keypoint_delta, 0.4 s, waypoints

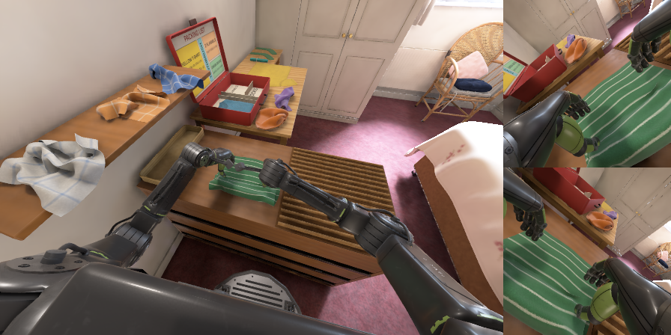R 59 555 408, -4 100 8, 21 -7 98, 50, tips 15 15 124, 21 79 125, 4 80 125, -13 80 122, -27 82 109. L -102 557 459, 8 100 4, -38 7 -92, 50, tips 15 -14 124, 21 -79 125, 4 -79 125, -13 -80 122, -27 -82 109. Base. Head 12 50. Camera 1316, 0 77 64, 100 0 0

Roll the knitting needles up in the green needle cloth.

R521511565498500491500502500t500500500i500500500m500500500r500500500l500500500 L522512564494499490497502499t499500500i500500500m500499500r500500500l500500500 B500500500 E499500
